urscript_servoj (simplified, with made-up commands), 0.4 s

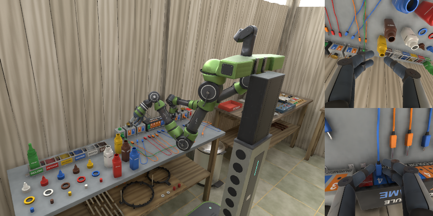R joints -14 43 46 -32 -91 -77, 705 -105 49, 6 14 -99, -6 99 14, 16, tips 0 -17 145, 12 16 146, -12 15 146. L joints 24 11 132 -36 -104 -115, 481 461 271, 43 12 -90, -20 98 3, 22, tips 0 20 145, 12 -19 147, -12 -19 147. Torso joints 698. Base. Camera -559 1152 902, 69 -62 -38, -65 -76 5
right: servoj([-0.2480, 0.7430, 0.7969, -0.5585, -1.5886, -1.3441])
right: rq_move(223)
right: set_thumb([0.000, -0.017, 0.145])
right: set_index([0.012, 0.016, 0.146])
right: set_middle([-0.012, 0.015, 0.146])
left: servoj([0.4259, 0.1982, 2.2968, -0.6299, -1.8146, -2.0127])
left: rq_move(211)
left: set_thumb([0.000, 0.020, 0.145])
left: set_index([0.012, -0.019, 0.147])
left: set_middle([-0.012, -0.019, 0.147])
set_torso([0.698])
set_base([0.000, 0.000, 0.0000])

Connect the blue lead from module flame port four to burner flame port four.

right: servoj([-0.2459, 0.7101, 0.9004, -0.5604, -1.6469, -1.3832])
right: rq_move(211)
right: set_thumb([0.000, -0.019, 0.146])
right: set_index([0.012, 0.019, 0.146])
right: set_middle([-0.012, 0.019, 0.146])
left: rq_move(210)
set_base([0.000, 0.000, 0.0001])
